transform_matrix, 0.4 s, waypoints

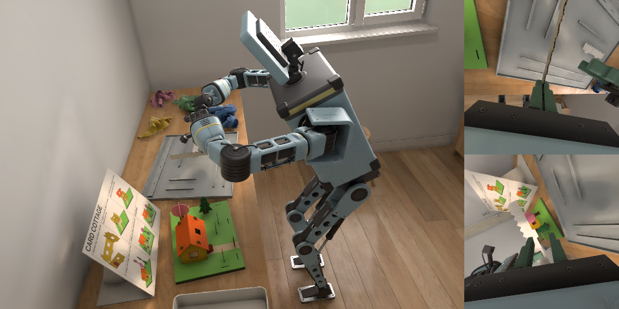R 533 -60 194, 20 83 -52, -25 -47 -85, 30. L 478 31 194, -2 -35 -94, 4 -94 35, 1. Base. Camera 351 1296 1036, 2 -82 -57, -99 4 -10
right matrix: 0.947 -0.255 0.197 0.533 -0.299 -0.466 0.832 -0.060 -0.120 -0.847 -0.518 0.194; gripper: 0.030
left matrix: 0.999 0.038 -0.022 0.478 0.028 -0.937 -0.348 0.031 -0.034 0.347 -0.937 0.194; gripper: 0.001
base: 0.000 0.000 0.000

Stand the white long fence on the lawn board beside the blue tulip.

right matrix: 0.697 -0.661 0.278 0.516 -0.678 -0.482 0.554 -0.117 -0.233 -0.575 -0.785 0.199
left matrix: 0.861 0.508 0.013 0.465 0.496 -0.834 -0.244 0.083 -0.113 0.216 -0.970 0.203; gripper: 0.000
